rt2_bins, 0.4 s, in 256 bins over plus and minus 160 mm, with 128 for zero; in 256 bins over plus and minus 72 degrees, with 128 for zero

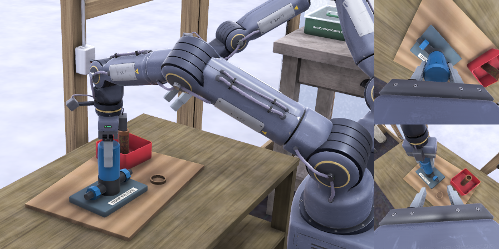R 553 25 246, 46 50 -73, 74 -67 0, 54. L 635 187 128, 0 0 -100, 59 -81 0, 53. Base. Camera -222 1300 837, 45 -79 -40, -86 -51 4

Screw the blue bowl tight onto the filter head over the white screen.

0 128 128 128 128 128 128 129 128 128 132 128 129 128 78 128 128 128
